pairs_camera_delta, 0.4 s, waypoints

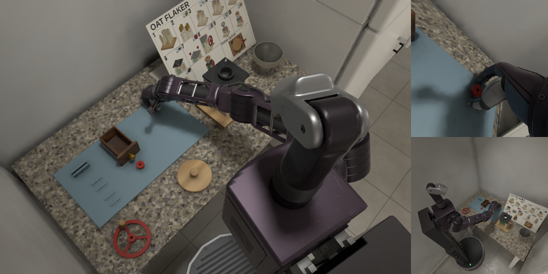R -189 -110 1187, 0 50 87, -72 -60 35, 42, tips 13 12 105, 20 66 105, 5 67 105, -8 34 56, -18 33 50. Base. Camera 1001, 0 -50 -87

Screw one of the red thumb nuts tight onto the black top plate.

position x=+0 y=+1 z=+1 rotation rx=+0.0 ry=+0.0 rz=+0.1 grip=-10 thumb thumb_x=+0 thumb_y=+5 thumb_z=+0 index index_x=+0 index_y=-5 index_z=+0 middle middle_x=+0 middle_y=-5 middle_z=+0 ring ring_x=+0 ring_y=+0 ring_z=+0 little little_x=+0 little_y=-1 little_z=-1 | base forward=+0 left=+0 turn_left=+0.0
